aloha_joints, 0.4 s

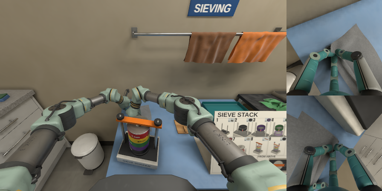R joints 82 -3 -99 47 -97 89 108, 547 89 822, -22 26 -94, -1 96 27, 3, tips 0 -13 143, 6 0 148, -8 -1 147. L joints 77 21 -93 54 -95 48 -73, 726 91 824, 41 -44 -80, -7 -89 46, 0, tips 0 11 145, 5 -3 144, -6 -4 144. Torso joints 335. Base. Head 0 36. Camera 115 1 1386, 81 0 -59, 0 -100 0
[1.352, 0.370, -1.629, 0.943, -1.661, 0.830, -1.279, 0.00, 0.000, 0.011, 0.145, 0.005, -0.003, 0.144, -0.006, -0.004, 0.144, 1.431, -0.055, -1.728, 0.828, -1.687, 1.559, 1.890, 0.02, 0.000, -0.013, 0.143, 0.006, 0.000, 0.148, -0.008, -0.001, 0.147, 0.335, 0.000, 0.000, 0.000, 0.001, 0.627]

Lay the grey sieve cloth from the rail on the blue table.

[1.354, 0.374, -1.627, 0.948, -1.660, 0.829, -1.293, 0.00, 0.000, 0.002, 0.140, -0.004, 0.002, 0.138, 0.003, 0.002, 0.138, 1.433, -0.058, -1.727, 0.826, -1.687, 1.558, 1.900, 0.05, 0.000, -0.008, 0.141, -0.012, -0.007, 0.137, 0.008, -0.005, 0.138, 0.335, 0.000, 0.000, 0.000, 0.001, 0.625]
